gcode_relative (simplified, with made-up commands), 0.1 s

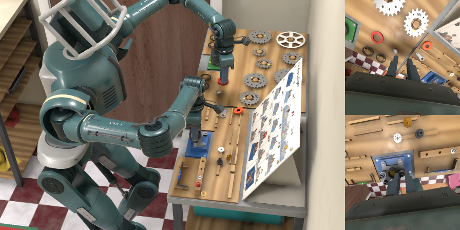R 400 -35 80, 0 0 -100, 8 -100 0, 15. L 466 242 112, -1 -1 -100, 33 -94 0, 24. Base. Camera 630 -1411 1428, -16 73 -67, 98 17 -5

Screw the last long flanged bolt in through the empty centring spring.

T1 G91 G1 X0.0 Y0.5 Z0.0 A0.0 B0.0 C0.0 S0.0
